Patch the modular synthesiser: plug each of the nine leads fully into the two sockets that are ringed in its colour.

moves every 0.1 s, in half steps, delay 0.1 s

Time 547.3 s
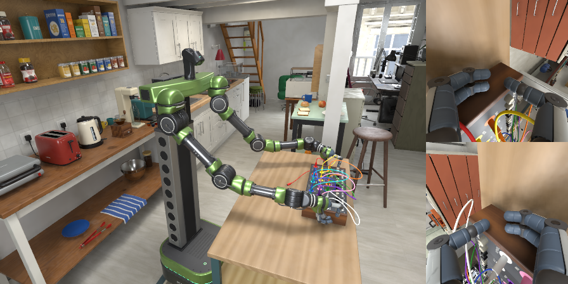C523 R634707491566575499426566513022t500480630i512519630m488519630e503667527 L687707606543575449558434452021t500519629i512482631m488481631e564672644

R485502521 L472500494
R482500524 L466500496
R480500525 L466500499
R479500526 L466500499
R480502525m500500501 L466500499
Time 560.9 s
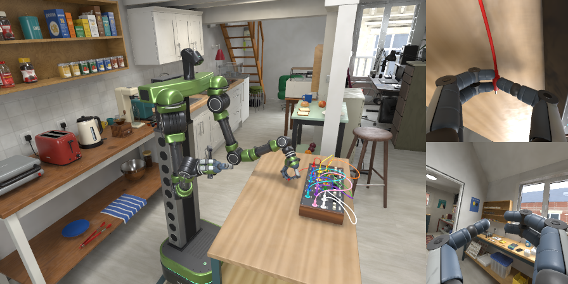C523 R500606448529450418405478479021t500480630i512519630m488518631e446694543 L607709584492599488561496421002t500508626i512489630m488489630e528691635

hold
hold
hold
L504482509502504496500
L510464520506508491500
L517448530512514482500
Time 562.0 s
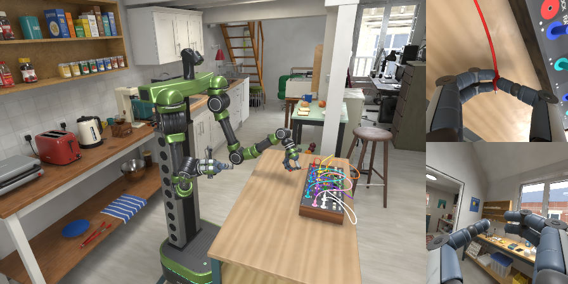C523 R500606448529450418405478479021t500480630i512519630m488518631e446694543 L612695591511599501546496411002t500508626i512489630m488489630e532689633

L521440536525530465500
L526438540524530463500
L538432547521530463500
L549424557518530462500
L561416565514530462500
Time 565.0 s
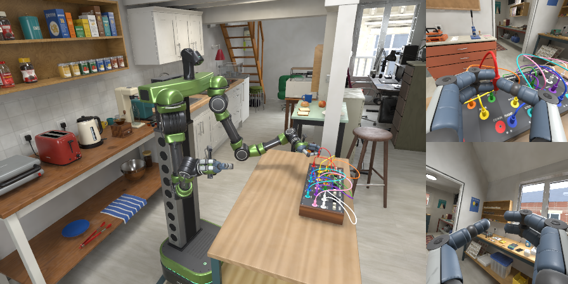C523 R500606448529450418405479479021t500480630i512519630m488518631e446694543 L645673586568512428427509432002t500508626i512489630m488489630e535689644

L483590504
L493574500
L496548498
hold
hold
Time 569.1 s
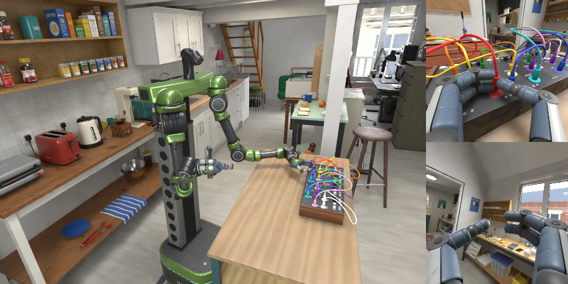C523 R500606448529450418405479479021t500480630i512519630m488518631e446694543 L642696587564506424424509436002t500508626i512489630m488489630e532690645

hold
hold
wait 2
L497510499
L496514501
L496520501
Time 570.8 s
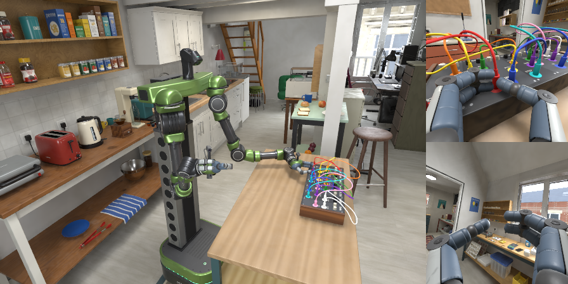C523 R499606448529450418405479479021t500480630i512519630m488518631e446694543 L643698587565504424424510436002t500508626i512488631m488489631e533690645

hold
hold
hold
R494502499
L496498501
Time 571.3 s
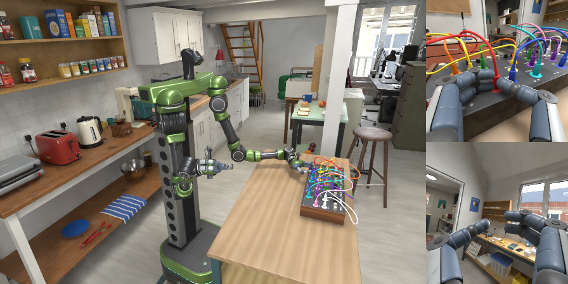C523 R500606448529450418405478479021t500480630i512519630m488518631e446694543 L643698587565505424424510436002t500508626i512489631m488489631e533690645

hold
hold
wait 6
Lt500488491i500512492m500513492
Lt500497498i500503498m500503498
Lt500501500i500499500m500499500
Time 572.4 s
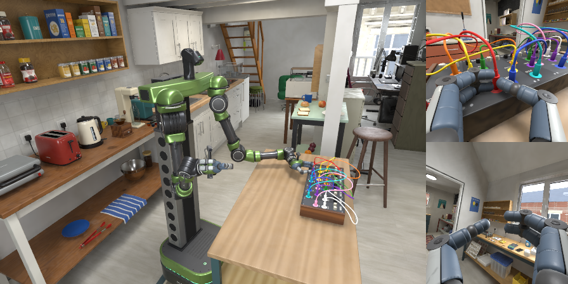C523 R500606448529450418405478479021t500480630i512519630m488518631e446694543 L643698587565505424424510436002t500508626i512489631m488489631e532690645

Lt500502500i500498500m500497500
Lt500504500i500497500m500496500
Lt500506501i500495500m500494500
Lt500508502i500494500
Li500496499
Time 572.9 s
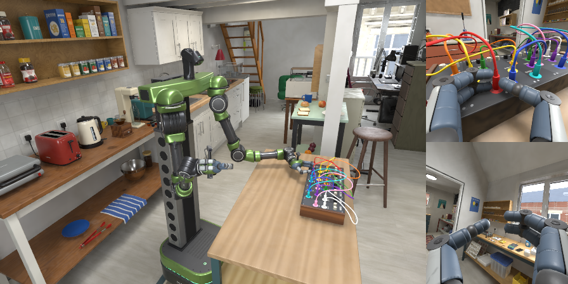C523 R500606448529450418405478479021t500480630i512519630m488518631e446694543 L643698587565505424424510436013t500513627i512484631m488484631e532690645

Lt500504501
Lt500502501
Lt500502501m500500499
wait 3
L494500502
L479500519
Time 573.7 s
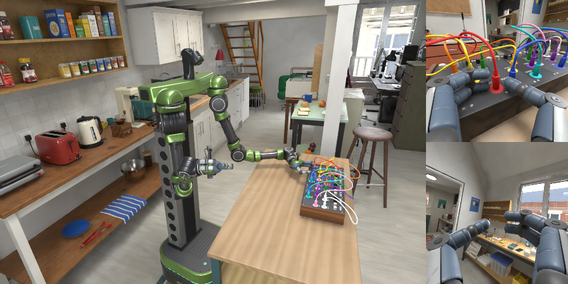C523 R500606448529450418405478479021t500480630i512519630m488518631e446694543 L643698588565505424424510436021t500520629i512481630m488482630e532690645

L464494540
L449470557
L443438563
L442412564
L442398564
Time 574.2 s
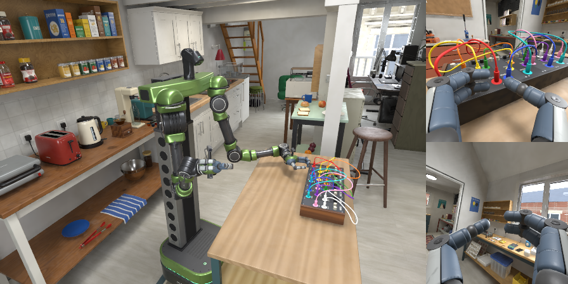C523 R500605448529450419405479479021t500480630i512519630m488518631e446694543 L634690598565505424424510436021t500520629i512481630m488482630e524692648

L443398563
L446404559
L450416552
L458430542
L473454527
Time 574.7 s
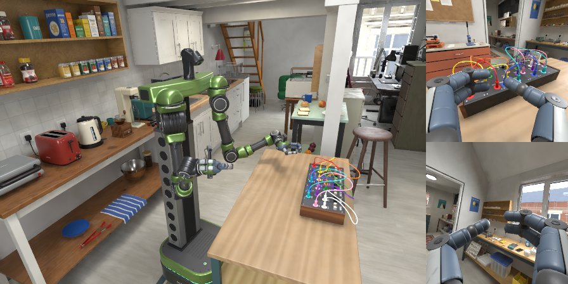C523 R500606448529450418405478479021t500480630i512519630m488518631e446694543 L624672610565505424424510436021t500520629i512481630m488482630e518694649

hold
L492492503
hold
hold
hold
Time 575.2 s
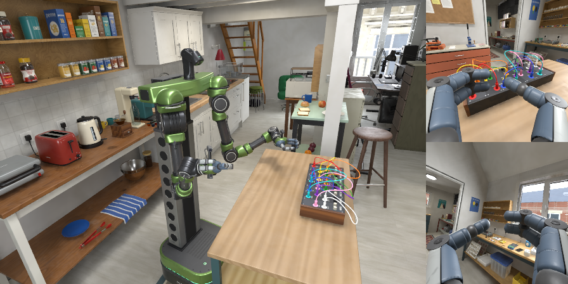C523 R500606448529450418405478479021t500480630i512519630m488518631e446694543 L622669612565505424424510436021t500520629i512481630m488482630e518694650

hold
hold
hold
hold
hold
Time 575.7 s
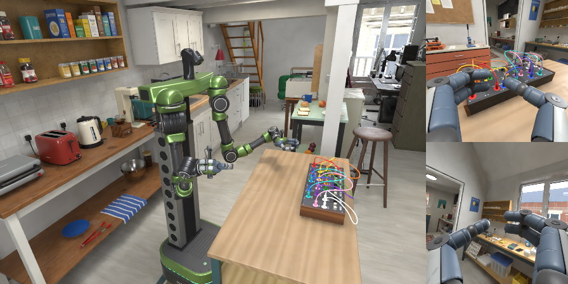C523 R500606448529450418405478479021t500480630i512519630m488518631e446694543 L622669612565505424424510436021t500520629i512481630m488482630e518694650

done
